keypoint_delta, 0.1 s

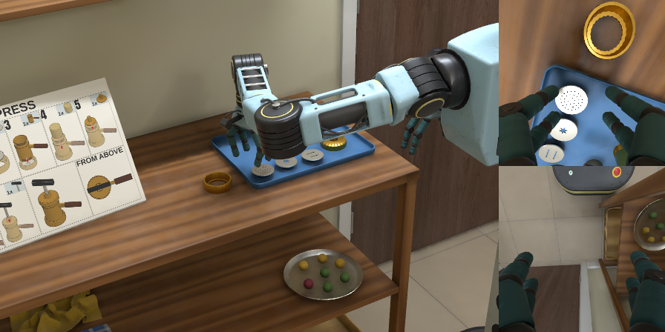R 434 973 1723, 0 100 0, -91 0 -41, 112, tips 19 -66 131, 19 66 131, -19 66 131, -19 -66 131. L -36 883 1537, 0 100 0, -73 0 69, 54, tips 18 35 131, 19 -35 131, -19 -35 131, -19 35 131. Base. Camera 948, -2 51 86, 100 5 0

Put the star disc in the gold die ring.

R500500500500500500500500500 L557484525493500500506500502t500500500i500499500m500499500r500501500 B500500500
